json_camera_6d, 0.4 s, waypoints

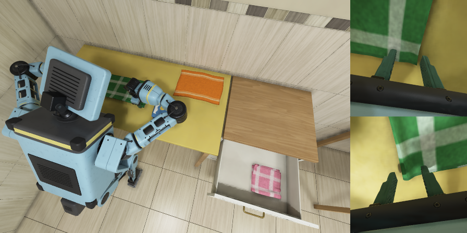R -234 -91 1078, 2 40 92, 28 -88 38, 46. L -568 -183 1124, 2 41 91, -28 88 -39, 46. Base. Camera 1787, -1 -43 -90
{"right": {"position": [-0.234, -0.091, 1.078], "rotation": [-0.958, -0.253, 0.133, 0.285, -0.881, 0.378], "gripper": 0.046}, "left": {"position": [-0.568, -0.183, 1.124], "rotation": [0.959, 0.254, -0.129, -0.285, 0.877, -0.387], "gripper": 0.046}, "base": [0.000, 0.000, 0.000]}

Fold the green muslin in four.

{"right": {"position": [-0.233, -0.082, 1.097], "rotation": [-0.958, -0.253, 0.133, 0.285, -0.881, 0.378], "gripper": 0.046}, "left": {"position": [-0.568, -0.174, 1.143], "rotation": [0.958, 0.254, -0.129, -0.285, 0.878, -0.385], "gripper": 0.046}, "base": [0.000, 0.000, 0.000]}
